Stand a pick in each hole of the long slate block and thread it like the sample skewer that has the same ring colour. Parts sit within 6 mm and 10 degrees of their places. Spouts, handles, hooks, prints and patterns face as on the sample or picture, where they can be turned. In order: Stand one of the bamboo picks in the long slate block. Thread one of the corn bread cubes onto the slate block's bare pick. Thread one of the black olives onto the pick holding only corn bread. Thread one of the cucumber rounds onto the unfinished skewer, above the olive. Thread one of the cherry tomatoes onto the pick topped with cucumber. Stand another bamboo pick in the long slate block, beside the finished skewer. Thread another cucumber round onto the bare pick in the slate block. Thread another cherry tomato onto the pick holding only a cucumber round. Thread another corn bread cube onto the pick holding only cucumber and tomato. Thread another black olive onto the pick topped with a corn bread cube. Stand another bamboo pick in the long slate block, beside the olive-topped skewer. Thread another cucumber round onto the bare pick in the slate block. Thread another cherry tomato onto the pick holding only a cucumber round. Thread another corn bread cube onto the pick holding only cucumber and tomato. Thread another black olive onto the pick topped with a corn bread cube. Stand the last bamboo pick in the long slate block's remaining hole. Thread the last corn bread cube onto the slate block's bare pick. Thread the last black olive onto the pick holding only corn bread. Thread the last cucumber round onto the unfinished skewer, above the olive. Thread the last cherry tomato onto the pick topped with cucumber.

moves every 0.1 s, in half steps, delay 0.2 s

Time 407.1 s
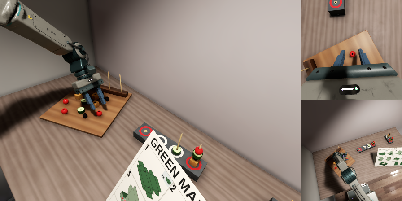C538 R455625395539586469437500422043e397519353

R500546500
R500542500
R498532499
R498520499
hold
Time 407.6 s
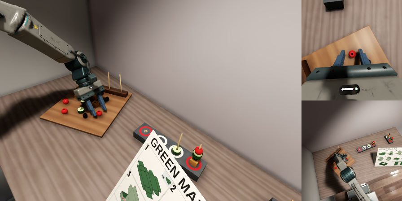C538 R455635395539586468437500422043e398525357

R501502498
R500500500500502500477
R500500500
hold
hold
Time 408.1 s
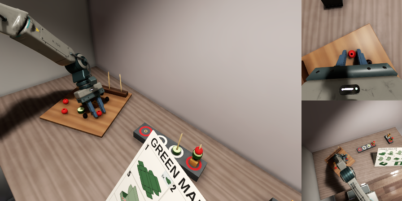C538 R455636394539586468437500423024e398526357

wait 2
R504478497
R510456494
R531446480
R555448468
R573452459
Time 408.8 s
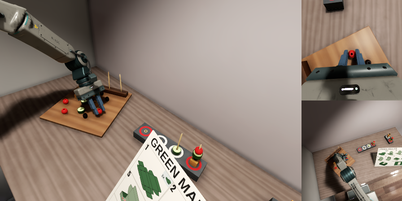C538 R456630394539586468437500423023e398521354

R580454456
R581458452
R583462453
R583464453
R583466453
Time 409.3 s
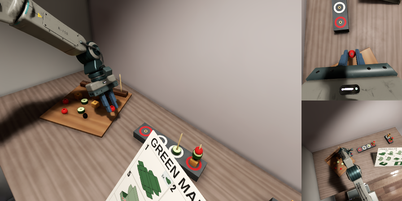C538 R476618382539587468437500423023e408516344

R584466452
R584468452
R586470452
R586470452
R586472452
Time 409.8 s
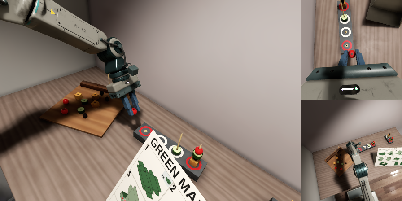C538 R499609369539587468436500423023e418517336

R584474452
R582478455
R577482457500498500500
R562490465
R543498473
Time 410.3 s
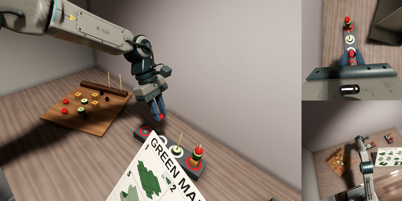C538 R522602356538587468437500423023e430524328

R522506489
R508508497
hold
hold
hold
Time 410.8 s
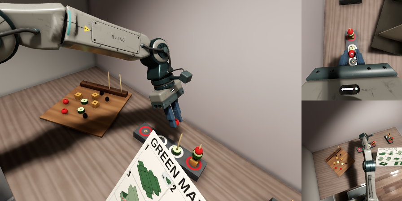C538 R530603351539587468437500422023e433528327

hold
R509502491
R521504482
R528506476
R525506477
R516510486
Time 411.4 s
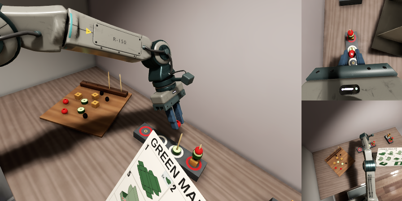C538 R533603348539587468437500422023e435530325

R508512493
R504516497
R501520498
R497526501
R496528503
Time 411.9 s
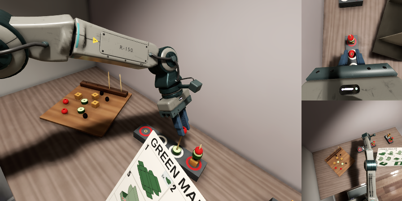C538 R536607345539587468437500422023e437533324

R498532504
R499534502
R499534502
R498534504
R498534504
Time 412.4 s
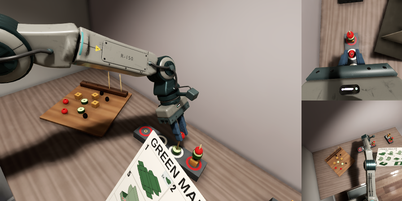C538 R535614346539587468437500422023e438536326

R499534502
R500532500
R500534500
R500534500
R500532500
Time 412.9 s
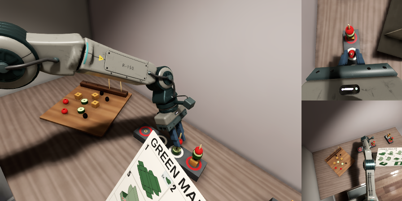C538 R535623346539587468437500422023e439540327

R500528500
R500522500
R499514502
hold
hold
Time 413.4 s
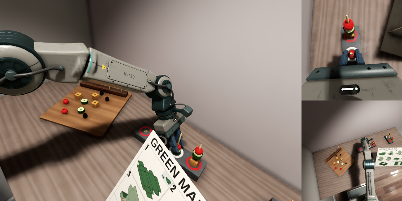C538 R535628346539586468437500422023e440543327

R500504500502500501520
R500502500
hold
R500496500
R500492500
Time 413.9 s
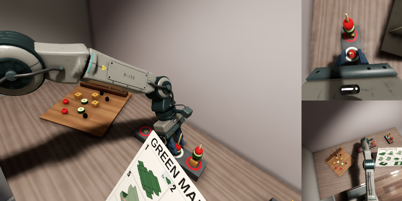C538 R535629346539587469437500422043e440543327

R496490503
R477480517
R453470534498498499500
R431470550498496499500
R417478558500494500500
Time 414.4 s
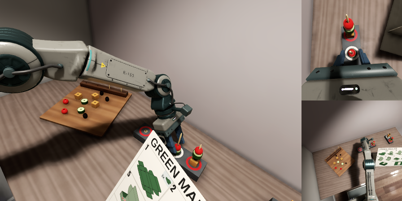C538 R530624350539587469438500422043e437537329

R410486564500494500500
R408490563499494502500
R408492563499494502500
R410494564500494500500
R408496563500494500500
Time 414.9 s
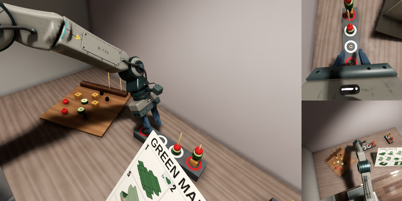C538 R507620367541586471442500418043e422524337

R408496563
R408498563501496503500
R409498565501494503500
R408500563500494500500
R408500563500494500500
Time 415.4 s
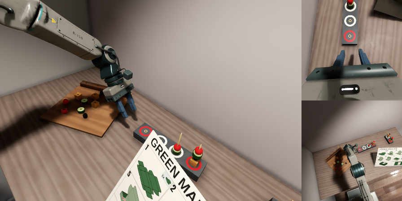C538 R485619383542587473446500416043e409519345

R408502563500494500500
R410504564500494500500
R411508562500494500500
R417508558500494500500
R433512546499494502500
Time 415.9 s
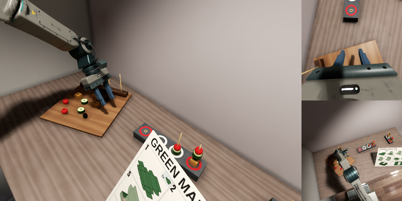C538 R460620400544586476451500413043e397518353

R454516532499494502500
R476516517
R493510505
R500504500
R503502499
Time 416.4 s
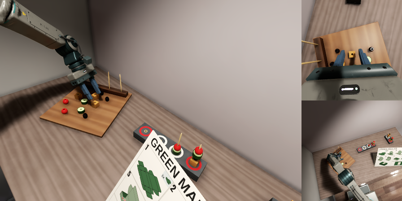C538 R447623410544587477455499411043e392521357

hold
hold
R500518500
R500536500
R502544501
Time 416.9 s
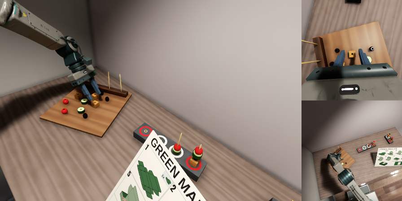C538 R447624410544587477455500411043e392522358

R503540499
R501532498
R500520500
hold
R498502499
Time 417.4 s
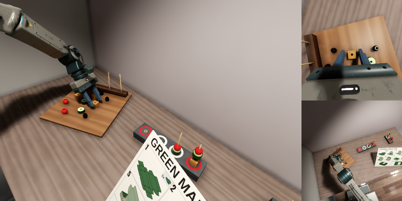C538 R448635410544587477455500411043e393528361

R498500499500500500478
R500500500
hold
hold
hold
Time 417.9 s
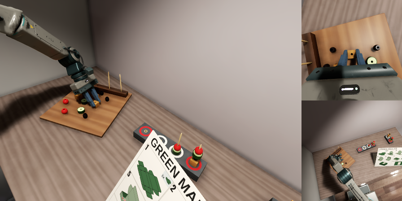C538 R447635410544587477455500411024e393528361

hold
R500502500
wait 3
R504480497
R511460492
R533448476500504500500
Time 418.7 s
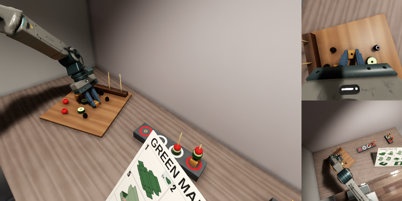C538 R448632410544587477455500411022e393527360

R557448460500506500500
R574454449500506500500
R577458443500504500500
R579462444500506500500
R581464445500506500500
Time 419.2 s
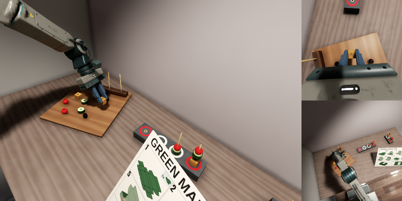C538 R462621399544587475451500413022e399519352

R582468443500506500500
R582468443501506498500
R582468443501506498500
R582470443500506500500
R584472443
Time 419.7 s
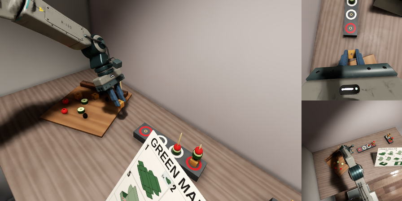C538 R486611382542587473446500416022e409515342

R584474443500504500500
R583474442500506500500
R582474443500506500500
R583474442500506500500
R583478442501506498500
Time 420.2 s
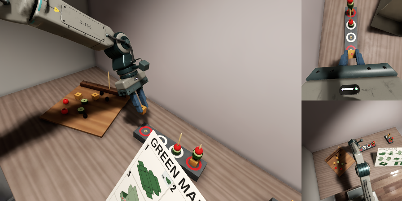C538 R507604368540587471442500418022e420517334

R581482445501506498500
R574484449500506500500
R560492459
R543500470498504499500
R524506485
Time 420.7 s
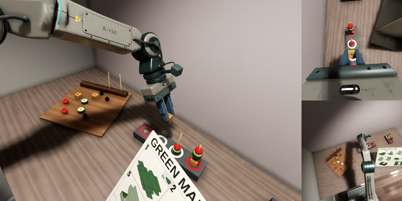C538 R527600353539587469438500421022e431525327

R507508495
hold
hold
hold
hold
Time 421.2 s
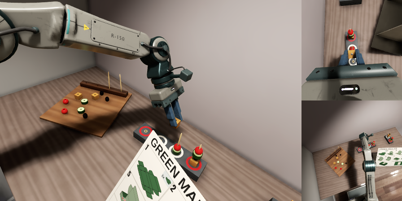C538 R530601351539587468437500422022e433528327

R511502492
R521502482
R525506477
R524508481
R515510488
R508514493
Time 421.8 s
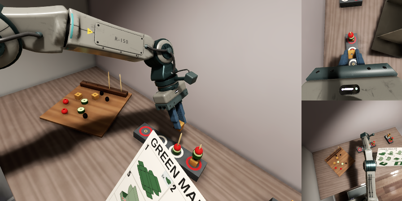C538 R534602347539587468437500422022e436531325

R504514497
R500518500
R500518500
R500518500
R500518500
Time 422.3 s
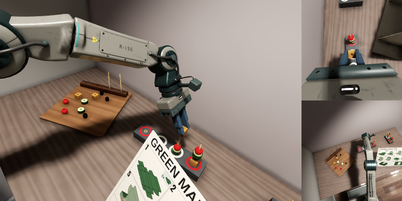C538 R536606346539586468437500422022e437533325

R499520502
R499518502
R499518502
R499518502
R500520500
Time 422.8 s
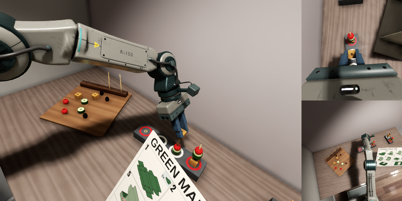C538 R535610346539586468437500422022e438535325

R500518500
R500518500
R499518502
R499520502
R500520500
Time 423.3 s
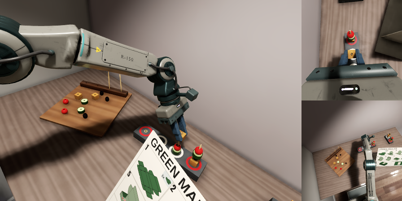C538 R535614346539586468437500422023e438536326

R500518500
R500518500
R500518500
R500518500
R500518500
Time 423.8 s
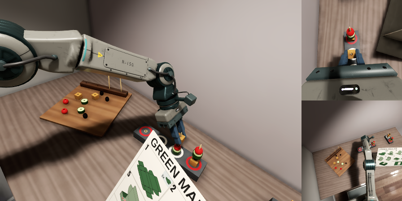C538 R535618347539586468437500422022e439538327

R500520500
R500518500
R500512500
hold
hold
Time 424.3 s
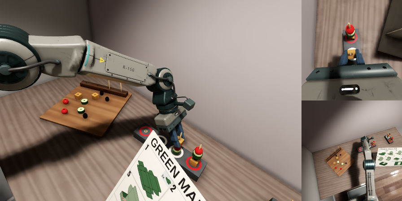C538 R535622347539586468437500422023e439540327

hold
R500500500500500500520
hold
R500498500
R500494500
R500492500
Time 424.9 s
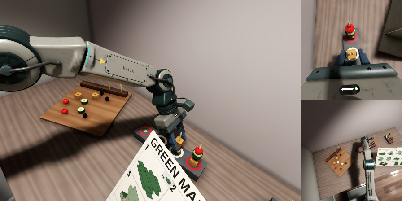C538 R535623347539587468437500422043e439540327

R499490502
R484482514502492501500
R466474530500484500500
R452476545500474500500
R447486554500468500500
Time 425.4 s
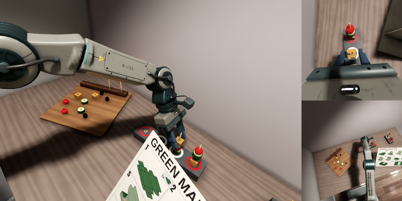C538 R532618350541587471442500419043e436534327

R443492556500464500500
R443494558500464500500
R442496560500464500500
R443498558500466500500
R442500560500464500500
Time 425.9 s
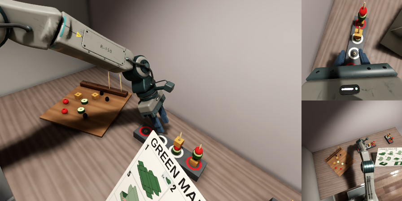C538 R517616365548586485471500404043e426521329

R442500560500464500500
R442500560500464500500
R443500558500466500500
R443502558499466502500
R443502558499464502500
